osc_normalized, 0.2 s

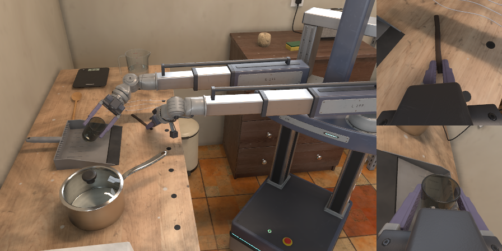R 738 -611 87, 91 8 -40, 36 -63 69, 62. L 523 -537 14, -12 -70 -71, -99 17 0, 11. Camera 1253 237 757, -64 -51 -58, -62 79 0

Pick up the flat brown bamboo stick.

[-0.001, -0.001, 0.033, 0.000, 0.000, 0.000, -0.32, 0.001, 0.001, 0.031, 0.000, 0.000, 0.000, 1.00]
